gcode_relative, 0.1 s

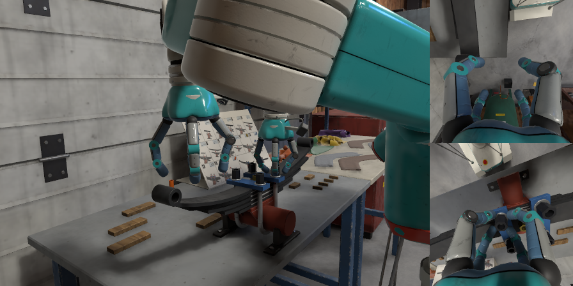R 383 17 172, 0 1 -100, 94 35 0, 30, tips 0 -22 123, 22 0 123, 0 21 123, -22 0 123. L 375 367 257, -1 -1 -100, -78 -63 1, 77, tips 0 45 123, 45 0 123, 0 -45 123, -45 0 123. Base. Camera 77 765 381, 54 -83 -17, -84 -54 -3

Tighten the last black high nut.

T1 G91 G1 X-0.3 Y0.1 Z0.2 A0.0 B-0.2 C12.3 S29.9
T2 G91 G1 X0.0 Y0.0 Z0.0 A0.0 B0.0 C0.0 S76.5
